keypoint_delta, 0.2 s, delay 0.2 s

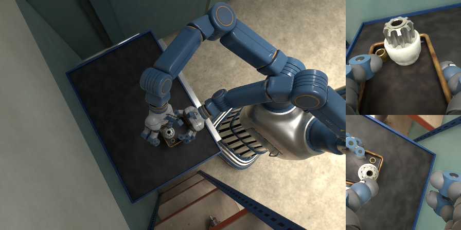R -37 836 78, 3 82 -57, -63 -43 -65, 59, tips 0 -42 112, 15 40 113, -15 41 113. L 30 1007 107, -80 37 -47, -46 12 88, 76, tips 0 52 116, 15 -34 117, -17 -59 116. Camera 1087, 1 99 16, 100 -1 0

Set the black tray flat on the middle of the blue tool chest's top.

R500500500503502502498498497t500499500i500500500m500500499 L484495505504498507478501526t500479497i500500500m507527499
